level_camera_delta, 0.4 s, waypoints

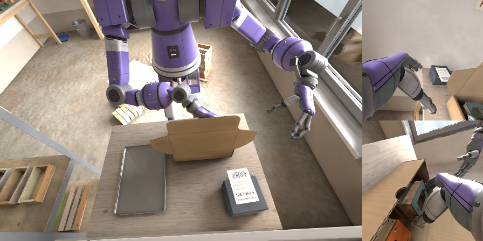R 62 619 350, 3 74 -67, 100 0 5, 80, tips 15 -1 124, 24 94 125, 7 94 125, -10 40 65. L 300 500 322, -65 71 -27, -30 9 95, 96, tips 15 12 123, 21 -106 124, 4 -106 125, -13 -107 122. Base. Camera 690, -9 81 58, 99 10 0

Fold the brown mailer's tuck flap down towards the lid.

R498468500500500500501t500500500i500501500m500501500r500500500 B500500500
